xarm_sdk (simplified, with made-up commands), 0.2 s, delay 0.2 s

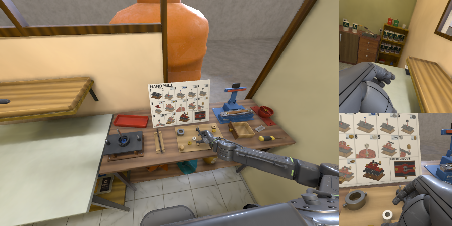R 462 -235 85, 34 51 -79, 86 -51 5, 22, tips 13 15 105, 13 63 106, 5 36 62, -8 34 56, -18 33 50. L 398 420 482, 79 25 -56, 30 -95 0, 81, tips 13 10 103, 18 -89 104, 3 -89 105, -11 -90 102, -24 -88 86. Base. Head -9 46. Camera 131 -12 668, 69 -10 -72, -15 -99 0
right.set_servo_cartesian([461.6, -235.5, 84.8, 176.7, -37.6, 61.2])
right.set_gripper_position(236)
right.move_thumb(12.9, 14.9, 104.6)
right.move_index(12.5, 63.3, 105.5)
right.move_middle(5.4, 36.5, 62.5)
right.move_ring(-8.0, 33.7, 55.6)
right.move_little(-18.1, 32.7, 50.3)
left.set_servo_cartesian([398.0, 419.8, 481.5, 180.0, -56.0, 17.5])
left.set_gripper_position(850)
left.move_thumb(12.6, 10.3, 103.3)
left.move_index(17.8, -89.0, 104.3)
left.move_middle(3.3, -89.5, 105.3)
left.move_ring(-10.6, -90.1, 102.1)
left.move_little(-23.6, -87.9, 85.7)
base.move(0.0, 0.0, 0.0)
head.move(-8.6, 45.8)

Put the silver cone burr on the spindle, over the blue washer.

right.set_servo_cartesian([446.0, -355.7, 70.7, 178.7, -41.4, 40.0])
right.set_gripper_position(234)
right.move_thumb(13.0, 14.8, 104.6)
right.move_index(12.6, 63.3, 105.4)
right.move_middle(5.4, 36.5, 62.6)
right.move_ring(-8.0, 33.7, 55.7)
right.move_little(-17.9, 32.7, 50.4)
left.set_servo_cartesian([398.2, 419.6, 481.8, 179.9, -56.1, 17.6])
base.move(0.0, -0.2, 0.0)
